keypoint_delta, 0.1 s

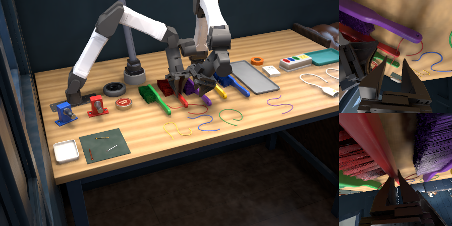R 26 777 1343, 20 83 -52, 94 -1 34, 12. L 108 726 1281, -55 83 4, 38 30 -88, 39. Camera 1647, -1 54 84, 100 2 0

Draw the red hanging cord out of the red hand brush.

R500500500509500503491500497 L496508499496496510504502491
